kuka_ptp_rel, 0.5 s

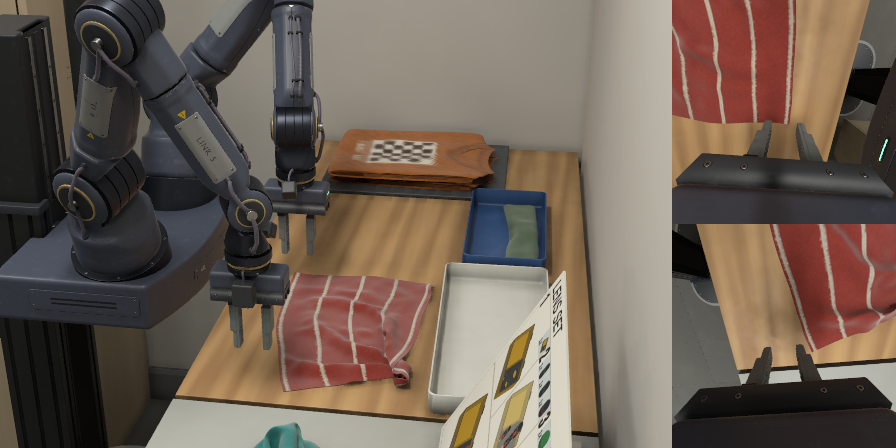R joints 18 21 3 132 -46 29 -65, 316 -282 68, 0 0 -100, 100 0 0, 34. L joints -17 41 16 126 -52 36 -13, 314 47 67, 0 -1 -100, -100 0 0, 34. Torso joints 530. Base. Camera 703 -1640 893, -17 90 -41, 98 18 -1

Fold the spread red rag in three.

R: PTP_REL {A1 0.26, A2 9.11, A3 -0.11, A4 -7.52, A5 -4.37, A6 -2.00, A7 -4.49}
L: PTP_REL {A1 -7.38, A2 5.34, A3 -7.64, A4 0.52, A5 -5.52, A6 -7.21, A7 16.40}
